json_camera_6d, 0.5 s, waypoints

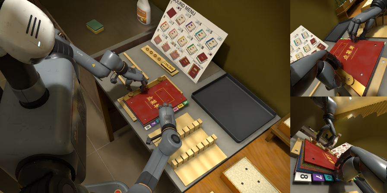R 81 78 1202, -1 -4 100, -3 -100 -4, 12, tips 17 32 124, 25 61 125, 6 61 124, -14 61 121. L -45 -39 1261, 0 61 79, -99 11 -8, 36, tips 17 -20 123, 26 -73 125, 6 -73 124, -13 -40 67. Base. Camera 1042, -1 -61 -79
{"right": {"position": [0.081, 0.078, 1.202], "rotation": [-1.000, 0.028, -0.009, -0.028, -0.999, -0.038], "gripper": 0.012, "thumb": [0.017, 0.032, 0.124], "index": [0.025, 0.061, 0.125], "middle": [0.006, 0.061, 0.124], "ring": [-0.014, 0.061, 0.121]}, "left": {"position": [-0.045, -0.039, 1.261], "rotation": [0.135, 0.782, -0.609, -0.991, 0.107, -0.083], "gripper": 0.036, "thumb": [0.017, -0.020, 0.123], "index": [0.026, -0.073, 0.125], "middle": [0.006, -0.073, 0.124], "ring": [-0.013, -0.040, 0.067]}, "base": [0.000, 0.000, 0.000]}

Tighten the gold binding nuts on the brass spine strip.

{"right": {"position": [0.080, 0.078, 1.203], "rotation": [-1.000, 0.027, -0.009, -0.027, -0.999, -0.039], "gripper": 0.010, "thumb": [0.018, 0.035, 0.123], "index": [0.025, 0.062, 0.125], "middle": [0.006, 0.060, 0.124], "ring": [-0.013, 0.061, 0.121]}, "left": {"position": [-0.070, -0.024, 1.249], "rotation": [0.638, 0.605, -0.477, -0.770, 0.502, -0.393], "gripper": 0.036, "thumb": [0.017, -0.020, 0.123], "index": [0.026, -0.072, 0.125], "middle": [0.006, -0.073, 0.124], "ring": [-0.013, -0.040, 0.067]}, "base": [0.000, 0.000, 0.000]}
